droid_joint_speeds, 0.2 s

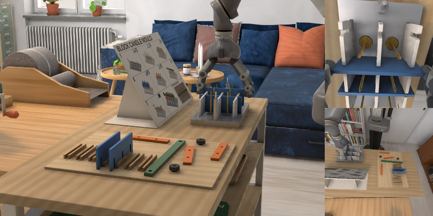R joints -7 36 -43 107 15 58 105, 524 -232 872, -2 0 -100, -99 -16 2, 139, tips 0 -83 177, 30 94 177, 0 80 179, -30 94 177. Torso joints 696. Camera -26 1428 1264, 41 -87 -26, -90 -43 -1

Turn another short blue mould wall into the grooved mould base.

[0.04, 0.08, 0.06, 0.02, 0.11, -0.11, -0.02, 0.18, 0.000, 0.000, 0.000, 0.000, 0.000, 0.000, 0.000, 0.000, 0.000, 0.000, 0.000, 0.000, 0.000]
